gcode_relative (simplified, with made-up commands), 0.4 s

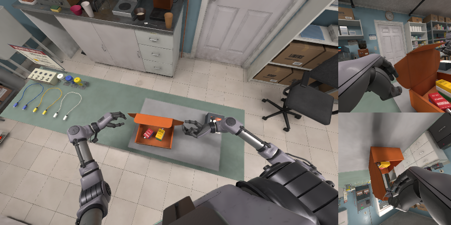R 332 -184 224, 73 64 23, -41 68 -61, 17, tips 16 32 124, 22 65 125, 5 65 125, -11 40 65, -27 38 58. L 525 156 179, -15 -69 -71, -55 66 -51, 25, tips 15 -27 124, 22 -67 125, 5 -66 125, -11 -40 66, -27 -37 59. Base. Camera 211 -23 869, 33 -15 -93, -41 -91 0

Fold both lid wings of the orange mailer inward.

T1 G91 G1 X1.3 Y-14.6 Z-18.0 A13.2 B12.7 C2.1 S24.7
T2 G91 G1 X24.2 Y-6.8 Z14.0 A-8.0 B22.5 C12.1 S24.4
